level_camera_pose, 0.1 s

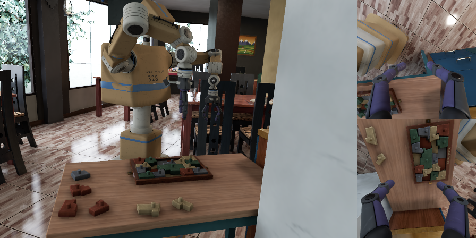R 30 241 1124, 0 100 0, -12 0 99, 94, tips 0 -57 146, 0 53 147. L 221 381 1638, 1 100 0, 98 -1 19, 45, tips 0 31 146, 0 -30 146. Base. Camera 1261, 1 23 97, 100 -5 0
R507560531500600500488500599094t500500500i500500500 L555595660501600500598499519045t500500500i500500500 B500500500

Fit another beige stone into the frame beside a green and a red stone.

R503570518500600500453499589078t500507500i500489500 L555595659501600500598499519045
